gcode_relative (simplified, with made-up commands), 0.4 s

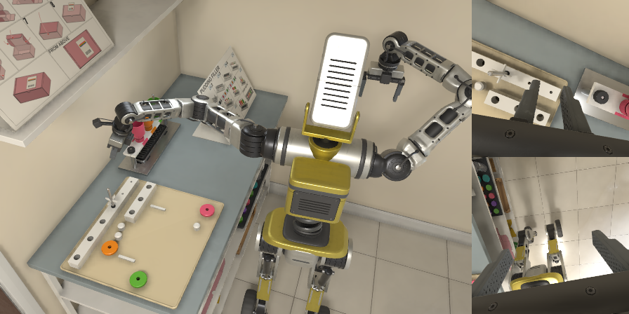R 366 -171 415, 0 0 -100, 0 -100 0, 110. L 30 736 225, -3 37 -93, 100 10 0, 30. Base. Camera -911 76 1250, 70 15 -70, 23 -97 2

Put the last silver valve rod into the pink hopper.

T2 G91 G1 X-91.3 Y-2.3 Z-24.5 A0.0 B-0.4 C8.7 S29.7
